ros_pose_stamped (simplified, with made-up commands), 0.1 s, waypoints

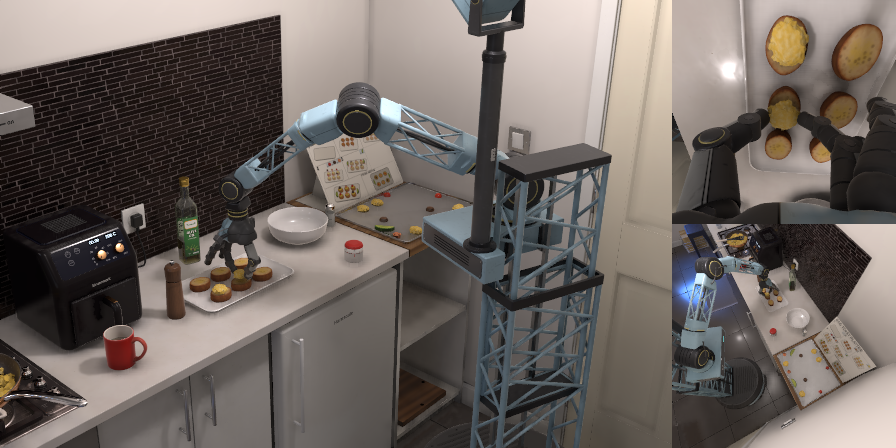R 514 664 70, 0 0 -100, 93 38 0, 36, tips 0 -31 176, 30 111 167, 0 28 178, -30 110 167. Camera -1778 1578 1354, 80 -43 -42, -48 -88 0
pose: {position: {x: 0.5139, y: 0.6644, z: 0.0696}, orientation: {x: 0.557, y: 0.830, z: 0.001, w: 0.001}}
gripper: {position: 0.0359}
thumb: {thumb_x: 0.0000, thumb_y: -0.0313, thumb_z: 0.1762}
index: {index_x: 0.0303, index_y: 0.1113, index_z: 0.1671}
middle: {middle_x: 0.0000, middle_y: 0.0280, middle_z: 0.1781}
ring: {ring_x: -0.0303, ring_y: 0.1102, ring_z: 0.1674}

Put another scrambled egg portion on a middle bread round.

pose: {position: {x: 0.5125, y: 0.6657, z: 0.0663}, orientation: {x: 0.556, y: 0.831, z: 0.004, w: 0.004}}
gripper: {position: 0.0210}
thumb: {thumb_x: 0.0000, thumb_y: -0.0281, thumb_z: 0.1753}
index: {index_x: 0.0303, index_y: 0.1121, index_z: 0.1665}
middle: {middle_x: 0.0000, middle_y: 0.0224, middle_z: 0.1768}
ring: {ring_x: -0.0303, ring_y: 0.1103, ring_z: 0.1673}
